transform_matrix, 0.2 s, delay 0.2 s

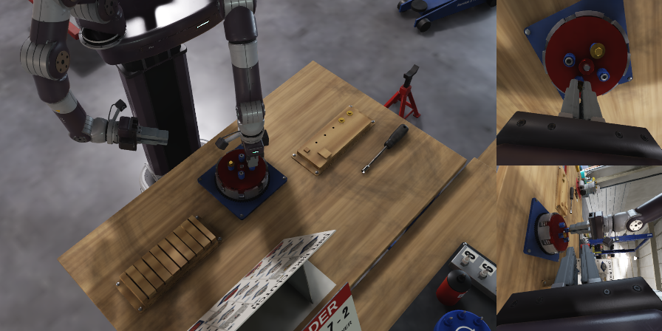R 315 -179 1039, 56 81 -19, 12 15 98, 12. L 476 11 959, 0 0 -100, -93 35 1, 9. Base. Camera 1193 -457 2173, -48 30 -82, 56 83 -2
right matrix: -0.820 0.122 0.559 0.315 0.572 0.152 0.806 -0.179 0.013 0.981 -0.194 1.039; gripper: 0.012
left matrix: -0.355 -0.935 -0.005 0.476 -0.935 0.355 0.005 0.011 -0.003 0.006 -1.000 0.959; gripper: 0.009
base: 0.000 0.000 0.000

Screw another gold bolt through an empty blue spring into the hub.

right matrix: -0.820 0.123 0.559 0.315 0.572 0.152 0.806 -0.179 0.014 0.981 -0.195 1.039
left matrix: -0.944 -0.331 -0.010 0.476 -0.331 0.944 0.005 0.012 0.007 0.008 -1.000 0.958; gripper: 0.000
